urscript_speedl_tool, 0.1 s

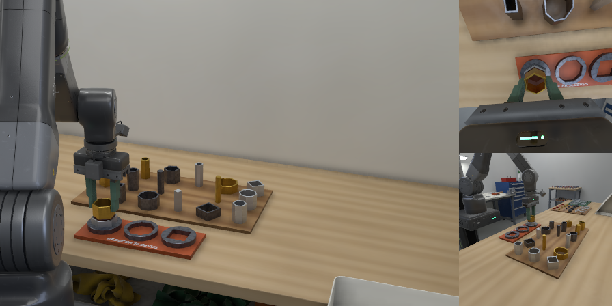R -259 608 1208, 0 100 1, 96 1 -28, 42. Base. Camera 1476, 1 37 93, 100 -3 0

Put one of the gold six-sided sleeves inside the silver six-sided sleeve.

speedl(in_tool([-0.006, -0.001, 0.022, 0.00, 0.00, 0.00]), a=5)
rq_move(182)
set_base([0.000, 0.000, 0.00])
